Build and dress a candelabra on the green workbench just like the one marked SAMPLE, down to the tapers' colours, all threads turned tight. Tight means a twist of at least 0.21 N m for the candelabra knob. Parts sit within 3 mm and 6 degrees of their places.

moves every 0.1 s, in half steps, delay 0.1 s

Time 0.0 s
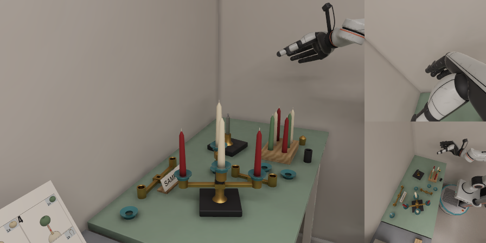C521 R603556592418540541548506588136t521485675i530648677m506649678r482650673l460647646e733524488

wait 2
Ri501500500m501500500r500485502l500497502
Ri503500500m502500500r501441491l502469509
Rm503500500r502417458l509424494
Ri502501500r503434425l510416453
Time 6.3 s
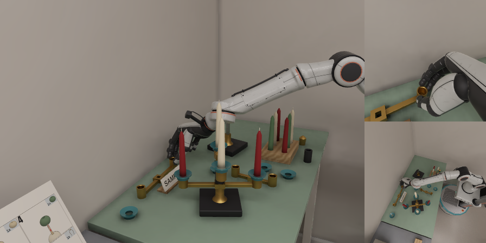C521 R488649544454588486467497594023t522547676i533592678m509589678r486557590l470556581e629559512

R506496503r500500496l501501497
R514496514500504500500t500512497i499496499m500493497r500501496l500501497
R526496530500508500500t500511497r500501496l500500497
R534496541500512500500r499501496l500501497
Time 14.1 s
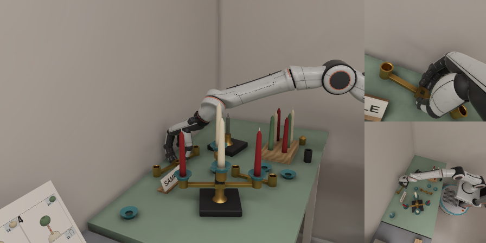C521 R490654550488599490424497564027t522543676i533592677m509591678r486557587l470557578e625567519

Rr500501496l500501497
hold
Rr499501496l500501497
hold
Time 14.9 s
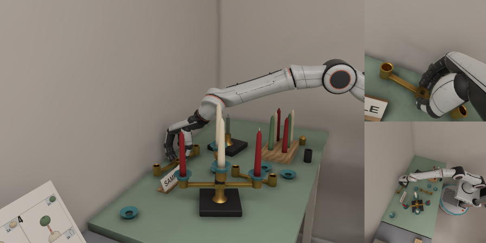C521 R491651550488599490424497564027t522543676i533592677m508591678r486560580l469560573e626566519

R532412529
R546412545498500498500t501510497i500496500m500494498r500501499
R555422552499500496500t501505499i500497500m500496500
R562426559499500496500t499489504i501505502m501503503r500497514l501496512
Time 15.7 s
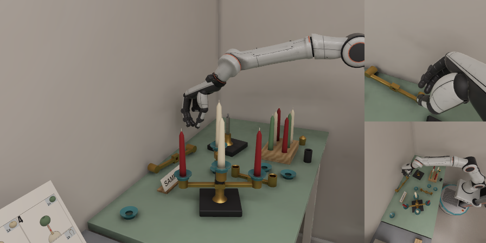C521 R508621567489599490424498565011t522551677i534586678m509581678r486557593l469556584e641547524

Rt500505500i500495500m500495500
Rt500505500i500495500m500495500
R498498498t500495500i500501500m500507500
R484504486t500488500i500508500m500514500
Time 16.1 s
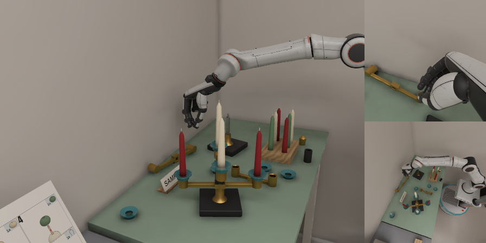C521 R508622567490599490424499565000t522556677i534580678m509574678r486557594l469556584e641547524

R468512471502500498500t500483500i500514500m500517500
R452528455507500495500t500483500i500516500m500517500
R443542445511500495500t500487500i500513500m500513500
R444554452512500500500
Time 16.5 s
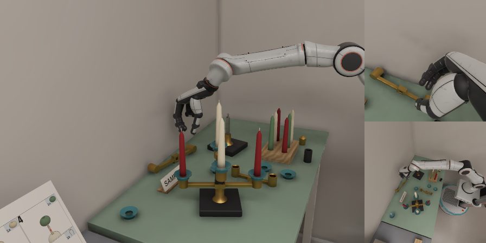C521 R500626560493599492424499564038t522537677i533596678m509596678r486557594l469556584e635553522

R452558467513500506500
R472550486509500507500
R489536494505500507500
R500514502
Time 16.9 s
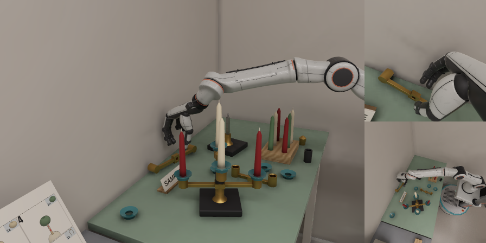C521 R491638554491600500424493564048t522532677i534601678m509601678r486557594l469556584e627564518

hold
R502496502
hold
R502504500
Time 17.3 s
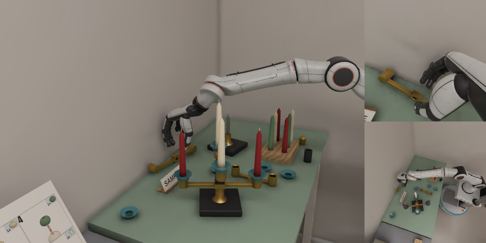C521 R490639554490599501424492564048t522532677i534601678m509601678r486557594l469556584e627564518

R504516501
R504532501
R502544502500500498500
R502540500
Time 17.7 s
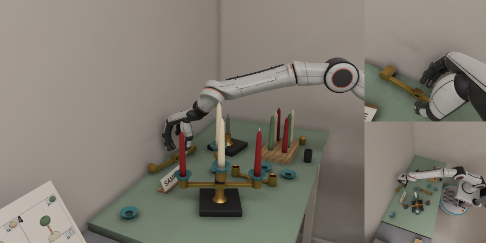C521 R491645554490599501424492564048t522532677i534601678m509601678r486557594l469556584e626565518

R505528497
R509514495
R511498494
R513492492
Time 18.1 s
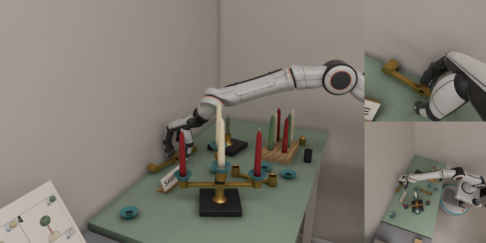C521 R491650553491600501424492564048t522532677i534601678m509601678r486557594l469556584e625567518

R514488490
R514490490
R516490490
R516492490
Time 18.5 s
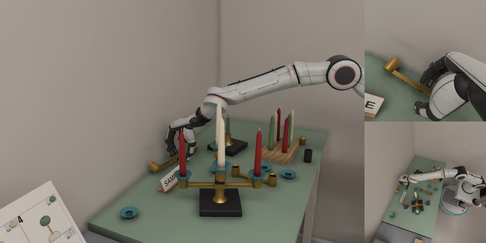C521 R494649551490600501424492564048t522532677i534601678m509602678r486557594l469556584e627563517

R516494488
R516498488
R514496490
R513498492
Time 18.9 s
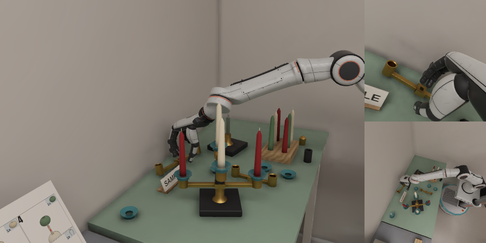C521 R497648549490600501424492564048t522532677i534601678m509602678r486557594l469556584e629559515

R511498495
hold
hold
hold
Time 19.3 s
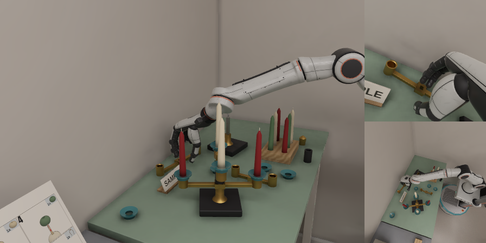C521 R498648548490600501424492564048t522532677i534601678m509602678r486557594l469556584e631557515

R499484506498502502500
R494470513494502501500
R489460523490500503500
R486464528488500502500
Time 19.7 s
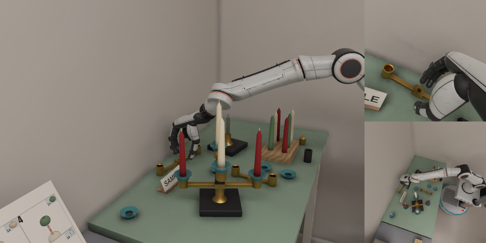C521 R497644550490599498424493565048t522532677i534601678m509601678r486557594l469556584e631557516

R490478525490500503500
R496494514492500503500
R501500506
hold
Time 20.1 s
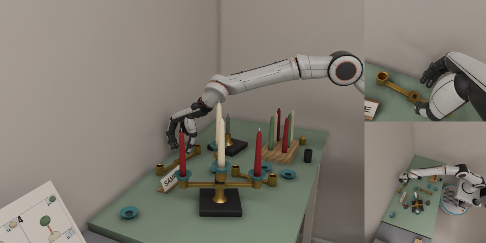C521 R494641553489599491424497565048t522532677i534601678m509601678r486557594l469556584e630560519

hold
hold
R500516498500500502500
R497532495
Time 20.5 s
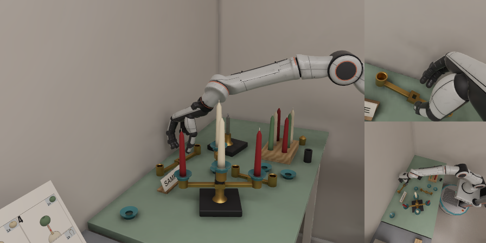C521 R494641554488599491424497565048t522532677i534601678m509601678r486557594l469556584e630560520

R497544493500498500500
R497540495t500504500i500497500m500497500
R499536496500500502500t500506500i500495500m500495500
R498526498t500506500i500495500m500495500
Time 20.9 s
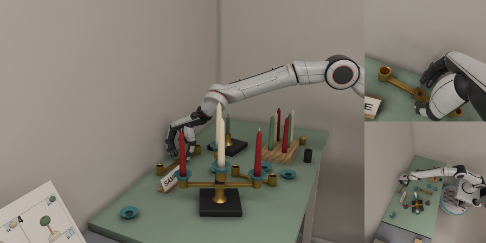C521 R493651552488599491424497565044t522534677i534600678m509600678r486557594l469556584e628563520

R500514498t500505500i500495500m500495500
R502506500t500504500i500495500m500495500
Rt499504500i500495500m500495500
Rt499504500i500494500m500494500
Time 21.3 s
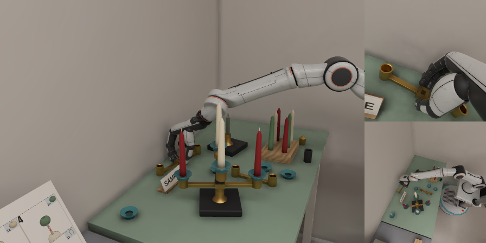C521 R493654552487599491424496565031t522540677i534593678m509593678r486557594l469556584e627564520

Rt499500500i500499500m500499500
Rt501508498i499496499m500496498r500500499l501500499
R504494501t502517495i499493497m500493496r500500496l501501496
R504476501t502523493i499489497m499490496
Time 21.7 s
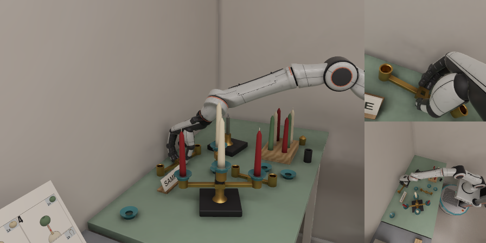C521 R493654552487599491424496565028t522542677i533591678m509591678r486557593l470556584e627564520

R506450503i499490497r500500496l501501496
R512424512i498489497m499489496r500500496l501501497
R523408523502500498500r500501496l500501497
R537406536r500501496l500501497
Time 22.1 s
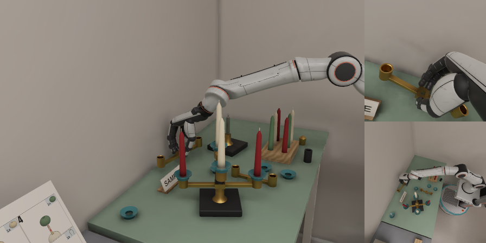C521 R494643554487599491424496565026t522543676i533591678m509591678r486558587l470557578e629560520

R548412543502500498500
R557420551502498498500r500501496l500501497
R563426555503498496500
R571432555503500496500r499501497l500501497
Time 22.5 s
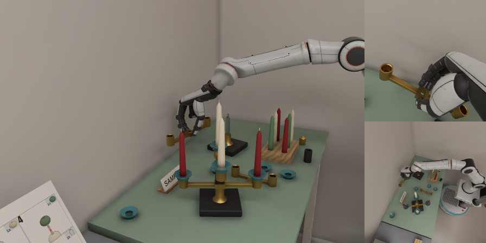C521 R505625564488599493424495564026t522543676i533591678m509591678r486559582l469559575e638549522

R578436550503500496500
R583440544r499502498
R587444539500498498500
R593450540498498498500
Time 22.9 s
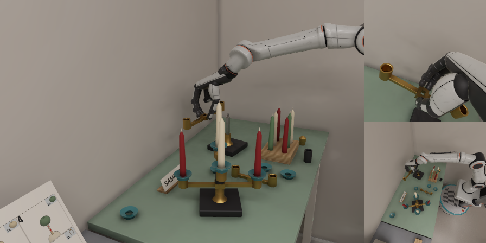C521 R522612574489599495424495564026t522543676i533591678m509591678r485560580l469560572e651538523

R595456540496498499500
R587474543494498499500
R577490543494500501500
R554512534494500499500
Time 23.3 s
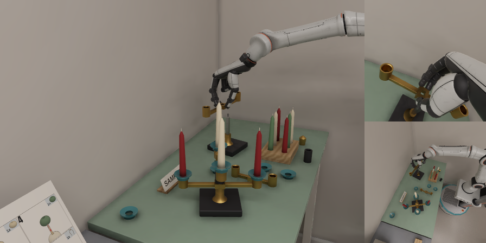C521 R540605582488599493423496563026t522543676i533591678m509591678r485561580l469560572e666528522

R526522518
R509518505
hold
R502496500500500500500
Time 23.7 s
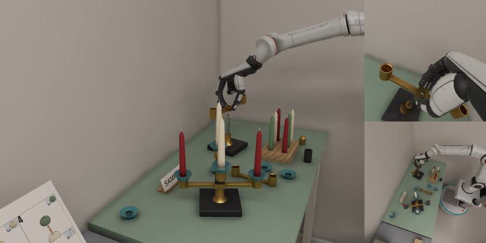C521 R546609586488599490423497563026t522543676i533591678m508591678r485561580l469560572e669527524

R502496500
hold
R502498498
R501506496500498502500
R499514494501498504500
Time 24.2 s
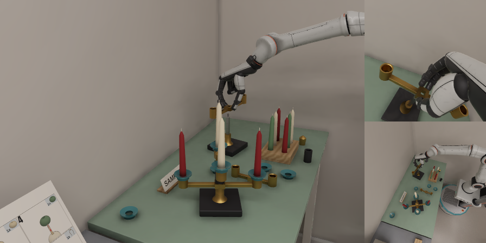C521 R546609586488599490423497563026t522543676i533591678m508591678r485561580l469560572e669527524

R499520496
R500520498
R502522500
R502522500
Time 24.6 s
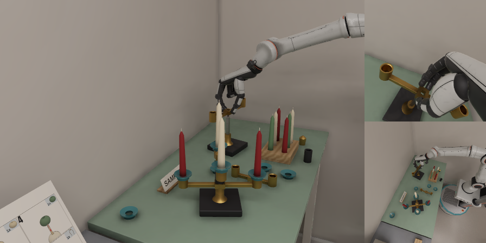C521 R545613585487599491422496563026t522543676i533591678m508591678r485561580l469560572e669527524

R502524500
R502530498
R504542499
R504550499
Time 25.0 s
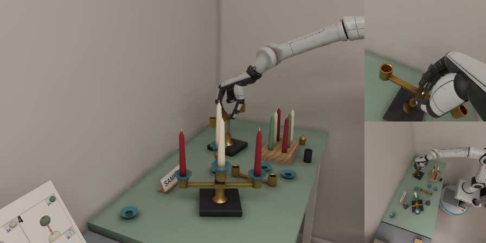C521 R545620585487599491422496563026t522543676i533591678m508591678r485561580l469560572e668528524

R504558499
R502556498
R502548498500498500500
R504534499
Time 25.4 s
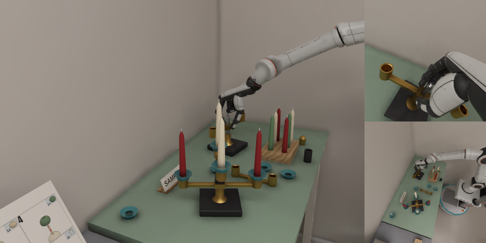C521 R545632585487599491422495562026t522543676i533591678m508591678r485561580l469560572e664530526

R504516499
hold
hold
hold
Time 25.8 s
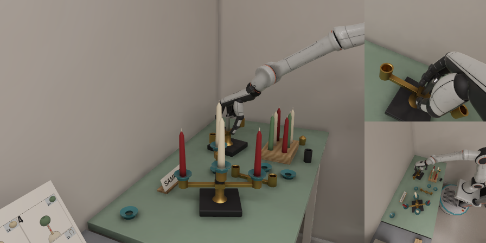C521 R545636585487599491422495562026t522543676i533591678m508591678r485561580l469560572e663531527

Rt500511497i500494498m500495498
Rt499500500i500499500m500499500
Rt500499500i500501500m500501500
R502498498t500498500i499501500m500501500
Rt500498500i500502500m500502500
Rt500498500i500502500m500502500
